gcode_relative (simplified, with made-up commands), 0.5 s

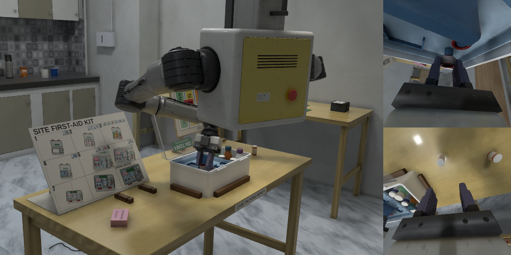R 483 -353 178, 0 0 -100, 18 -98 0, 50. L 246 -3 117, -28 42 -87, -83 -56 0, 28. Base. Camera -896 827 588, 81 -54 -23, -55 -83 3

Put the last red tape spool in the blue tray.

T2 G91 G1 X-0.2 Y0.3 Z-11.6 A0.0 B0.0 C0.0 S0.4
